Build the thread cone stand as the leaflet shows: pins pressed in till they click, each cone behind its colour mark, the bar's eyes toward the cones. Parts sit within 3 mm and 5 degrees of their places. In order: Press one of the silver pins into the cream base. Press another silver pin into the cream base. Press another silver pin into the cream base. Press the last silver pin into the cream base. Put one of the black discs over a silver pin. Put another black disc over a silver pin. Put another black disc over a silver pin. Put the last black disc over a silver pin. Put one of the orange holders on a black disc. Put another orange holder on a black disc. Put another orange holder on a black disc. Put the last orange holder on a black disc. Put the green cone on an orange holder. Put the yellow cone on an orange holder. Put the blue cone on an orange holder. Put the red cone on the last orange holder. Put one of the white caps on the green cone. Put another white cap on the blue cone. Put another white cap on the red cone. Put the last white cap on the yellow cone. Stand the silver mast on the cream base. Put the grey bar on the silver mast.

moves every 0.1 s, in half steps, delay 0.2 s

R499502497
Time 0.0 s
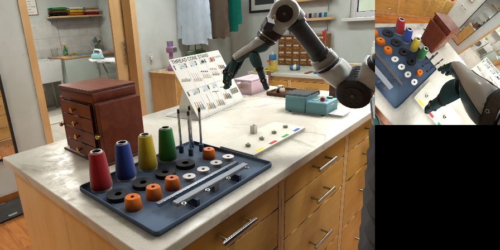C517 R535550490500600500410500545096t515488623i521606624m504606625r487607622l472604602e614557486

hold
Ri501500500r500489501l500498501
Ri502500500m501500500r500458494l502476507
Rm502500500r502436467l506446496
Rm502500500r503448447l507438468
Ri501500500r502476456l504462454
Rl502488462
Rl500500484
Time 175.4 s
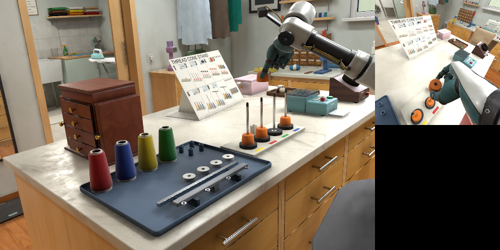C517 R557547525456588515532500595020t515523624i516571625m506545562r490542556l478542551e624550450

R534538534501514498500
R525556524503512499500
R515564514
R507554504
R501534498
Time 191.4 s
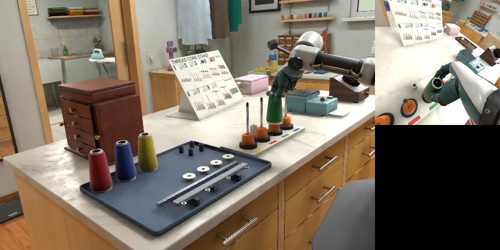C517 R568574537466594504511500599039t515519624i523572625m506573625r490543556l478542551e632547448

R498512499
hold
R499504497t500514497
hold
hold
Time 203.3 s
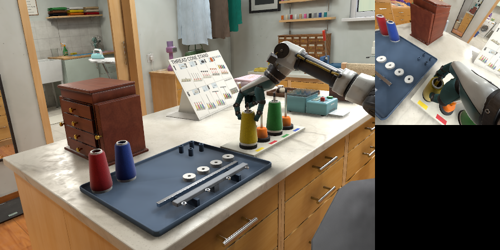C517 R540579509481594472416500555038t515519624i524571625m507573625r490543556l478541551e616558449

Rt500498500i500502500m500502500
R499496497t500496500i500504500m500504500
R497476498t500491500i500513500m500512500r500499502l500499501
R493450496t500491500r500496504l500498505
R483434490t500495500m500507500r500499505l500499504
R468434483i500502500r500499503
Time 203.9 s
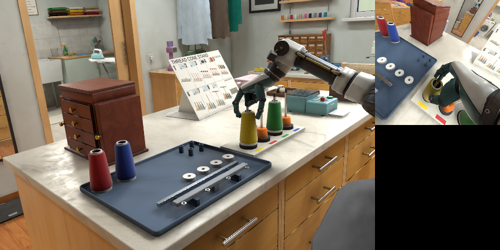C517 R539576509481594472416500555054t515512624i524580626m507581625r490543557l478541551e615558449

R446448473r500501505l501499504
R427468466l501499504
R409490458l501499504
R397504451r500500502
R393512449
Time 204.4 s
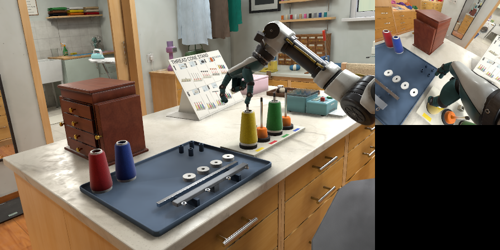C517 R527563504481594472416500555061t515509624i524585626m507585625r490541564l479539558e603558451

R393514449r500499501
R395516450r500499501
R395516450
R395514450
R395514450
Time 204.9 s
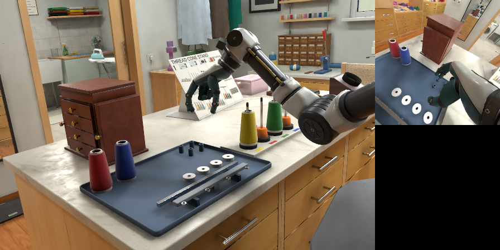C517 R499566491481594471416500555061t515509624i524585626m507585625r490540566l479539559e574566442

R393514449
R395514450
R395514450
R397514451
R397514451
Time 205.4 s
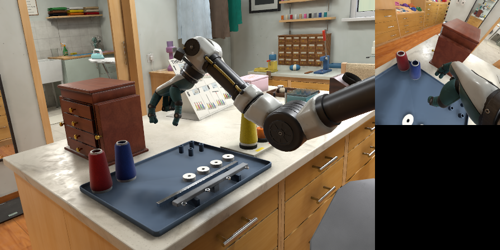C517 R472570479481594471416500555061t515509624i524585626m507585625r490540566l479539559e550564429

R401512451
R421510461
R443508471
R470506485
hold
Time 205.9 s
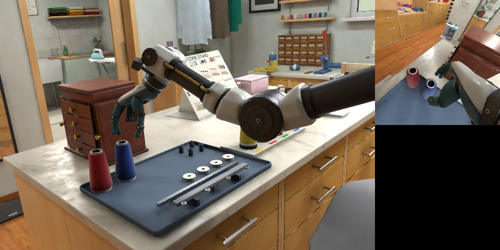C517 R448573468482594471416500554061t515509624i524585626m507585625r490540566l479539559e534554418

hold
R502500497500500500500
R502500497
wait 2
R501518498
R500536500500502500500
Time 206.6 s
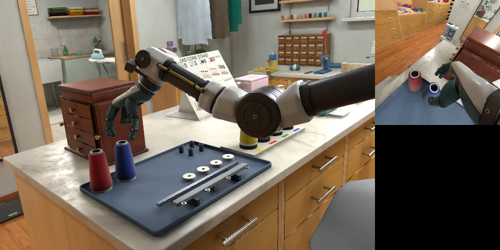C517 R445573467482594472416500555061t515509624i524585626m507585625r490540566l479539559e532551417

R501546498
R501542498
R502534497
R499524497
hold
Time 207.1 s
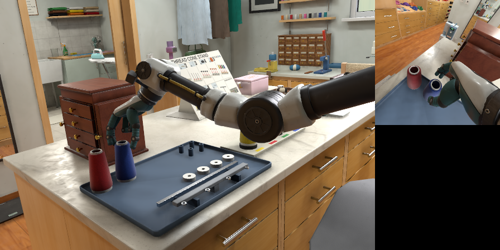C517 R445581468482594471417500555061t515509624i524585626m507585625r490540566l479539559e533554416

R500504496
R502500497
hold
hold
Rt500505500i500496500m500495500
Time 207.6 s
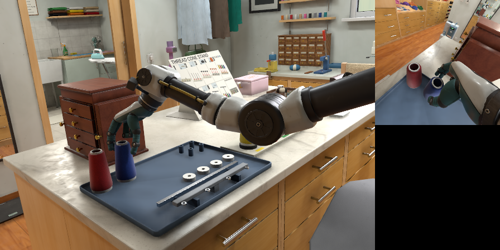C517 R445584468481594472417500555061t515509624i524585626m507585625r490540566l479539559e534555416

R499502497
Rt500505500i500496500m500495500
Rt500504500i500495500m500495500
Rt500504500i500495500m500495500
R502500497t500504500i500495500m500495500
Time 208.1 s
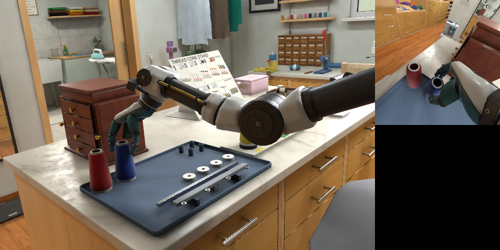C517 R445584468481594472417500555051t515514624i524580626m507579625r490540566l479539559e534555416

Rt500504500i500494500m500495500
Rt500504500i500494500m500495500
Rt500499500i500494500m500499500
Rt500502499i499498499m500498499
Rt500508499i499496499m499496499r500500499l500501499
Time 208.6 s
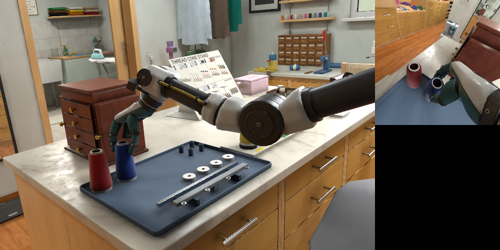C517 R445584468481594472417500555041t515517624i524573626m507574626r490540566l479539559e534555416

Rt501515498i499495499m499494498r500500497l501500497
Rt501512498
R501498498m500495499r500500497l501500497
R503488499r500500497l500500497
R508476502500502500500
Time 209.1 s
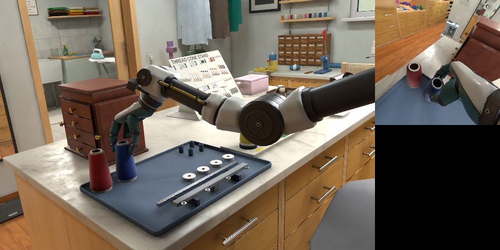C517 R445584468481594472417500555039t515518624i524572626m506572625r490540563l479539557e534555416

R527468513502506501500t500510499r500500497l500500498
R552468526500510500500r500500497l500501498
R575468542500512500500t500512498i499494498m500494498
R586464551500514500500t501514498i499493499r500501498l500501498
R593464555500516500500m500493498
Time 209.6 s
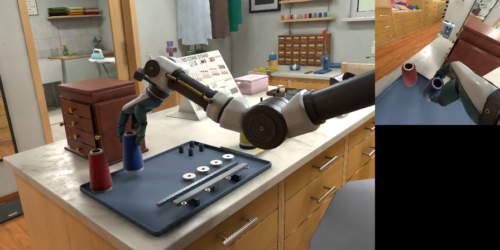C517 R452578472480594473420500559039t515518624i524572626m506572626r490540559l479540553e536558418

R594466553500516500500i499493499l500501499
R594468553498516499500r499501499l500501499
R591466554498516499500
R593464555500516500500
R592468552500516500500m500494498r500501499l500501500
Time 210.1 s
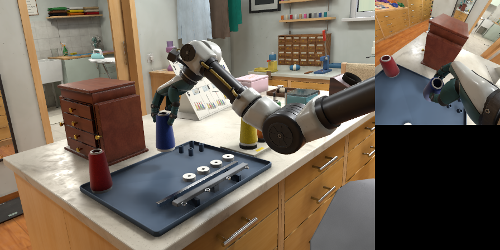C517 R474570485476594476428500569039t515518624i523572626m506572625r490541557l478541551e549565427

R594466553500518500500
R591466554500516500500
R593466555500516500500
R594466553500516500500
R592464552500516500500
